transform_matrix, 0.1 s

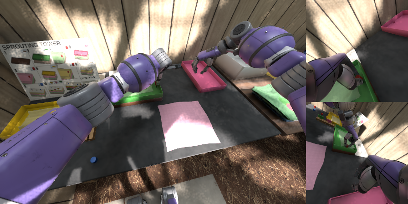R 610 -381 132, 0 0 -100, 57 82 0, 19, tips 15 30 124, 21 64 125, 4 64 125, -13 64 122. L 635 -136 76, 0 1 -100, -100 0 0, 3, tips 19 -34 124, 16 -58 125, 6 -45 63, -10 -43 55. Base. Camera 169 -16 480, 61 -13 -78, -21 -98 0
right matrix: -0.823 0.568 0.001 0.610 0.568 0.823 -0.003 -0.381 -0.002 -0.001 -1.000 0.132; gripper: 0.019; thumb: 0.015 0.030 0.124; index: 0.021 0.064 0.125; middle: 0.004 0.064 0.125; ring: -0.013 0.064 0.122
left matrix: -0.002 -1.000 0.002 0.635 -1.000 0.002 0.006 -0.136 -0.006 -0.002 -1.000 0.076; gripper: 0.003; thumb: 0.019 -0.034 0.124; index: 0.016 -0.058 0.125; middle: 0.006 -0.045 0.063; ring: -0.010 -0.043 0.055
base: 0.000 0.000 0.000

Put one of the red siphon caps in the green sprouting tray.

right matrix: -0.823 0.568 0.001 0.610 0.568 0.823 -0.002 -0.381 -0.002 -0.001 -1.000 0.132; ring: -0.013 0.065 0.122
left matrix: -0.001 -1.000 0.002 0.635 -1.000 0.001 0.006 -0.136 -0.006 -0.002 -1.000 0.076; gripper: 0.000; thumb: 0.022 -0.072 0.104; index: 0.024 -0.022 0.104; middle: 0.006 -0.045 0.062; ring: -0.010 -0.042 0.056
